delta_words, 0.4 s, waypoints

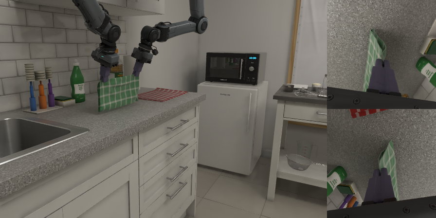R -140 151 1376, -35 94 4, 82 32 -46, 2. L -258 151 1170, -21 94 28, -82 -32 47, 2. Base. Camera 1220, 0 24 97, 100 -1 0

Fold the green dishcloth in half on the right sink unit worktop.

R up 6 away 1 tipaway 1 tipleft 1 open 1 L left 1 up 7 near 1 tipaway 1 tipleft 1 open 1 B500500500
